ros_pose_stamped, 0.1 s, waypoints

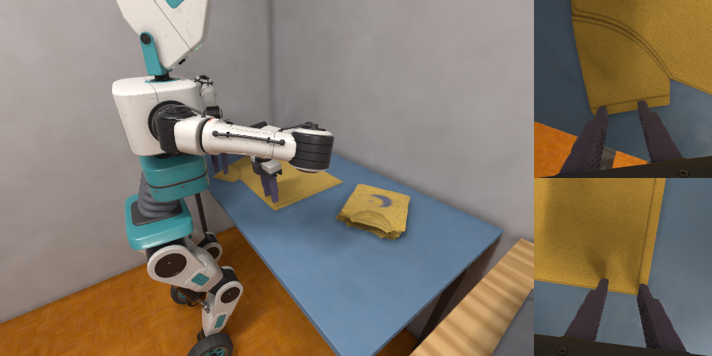R 337 -163 44, 14 1 -99, 6 -100 0, 40. L 246 138 44, 0 0 -100, 55 -84 0, 41. Base. Camera -28 -824 555, 41 77 -50, 87 -48 -4
right_pose: {position: {x: 0.3369, y: -0.1632, z: 0.0436}, orientation: {x: -0.997, y: -0.030, z: -0.069, w: 0.002}}
right_gripper: {position: 0.0405}
left_pose: {position: {x: 0.2455, y: 0.1382, z: 0.0442}, orientation: {x: -0.958, y: -0.286, z: 0.002, w: 0.001}}
left_gripper: {position: 0.0412}
base: {forward: 0.0000, left: 0.0000, turn_left: 0.000}

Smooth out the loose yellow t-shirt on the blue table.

right_pose: {position: {x: 0.3367, y: -0.1631, z: 0.0432}, orientation: {x: -0.997, y: -0.029, z: -0.069, w: 0.001}}
left_pose: {position: {x: 0.2452, y: 0.1385, z: 0.0422}, orientation: {x: -0.957, y: -0.289, z: 0.002, w: 0.000}}
base: {forward: 0.0003, left: 0.0000, turn_left: 0.000}
